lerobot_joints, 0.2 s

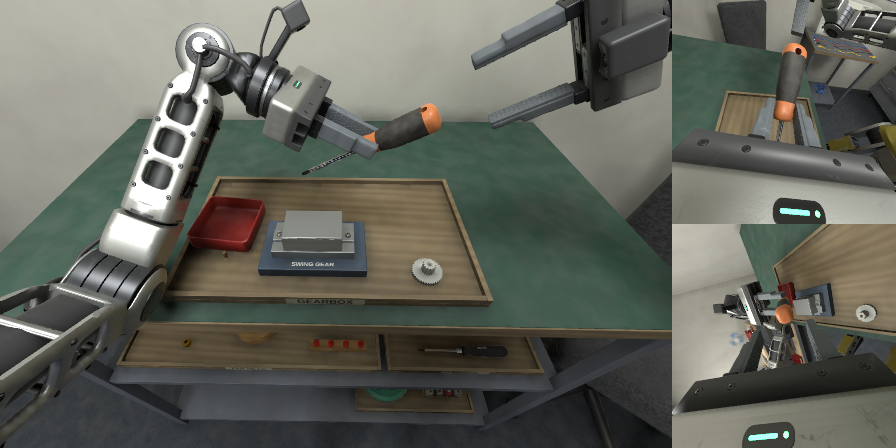R joints 64 50 -31 103 -66 83 59, 441 -144 254, 11 83 -54, -7 -54 -84, 60. L joints 49 11 -21 92 -90 91 -43, 459 -18 178, -12 -91 -40, -99 13 0, 26. Torso joints 362. Base. Head 3 46. Camera 120 5 376, 69 4 -72, 6 -100 0
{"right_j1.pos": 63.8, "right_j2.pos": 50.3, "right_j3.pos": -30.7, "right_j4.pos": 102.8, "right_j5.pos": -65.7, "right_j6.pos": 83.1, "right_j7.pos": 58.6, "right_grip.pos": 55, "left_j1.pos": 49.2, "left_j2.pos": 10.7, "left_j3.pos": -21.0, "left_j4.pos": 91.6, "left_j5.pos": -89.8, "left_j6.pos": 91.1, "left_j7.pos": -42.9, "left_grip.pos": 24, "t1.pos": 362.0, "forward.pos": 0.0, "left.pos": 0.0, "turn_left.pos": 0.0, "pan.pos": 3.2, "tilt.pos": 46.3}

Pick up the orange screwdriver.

{"right_j1.pos": 63.8, "right_j2.pos": 50.3, "right_j3.pos": -30.7, "right_j4.pos": 102.8, "right_j5.pos": -65.7, "right_j6.pos": 83.1, "right_j7.pos": 58.6, "right_grip.pos": 55, "left_j1.pos": 48.8, "left_j2.pos": 10.7, "left_j3.pos": -20.7, "left_j4.pos": 92.0, "left_j5.pos": -89.3, "left_j6.pos": 90.9, "left_j7.pos": -43.3, "left_grip.pos": 0, "t1.pos": 362.0, "forward.pos": 0.0, "left.pos": 0.0, "turn_left.pos": 0.0, "pan.pos": 3.1, "tilt.pos": 46.3}
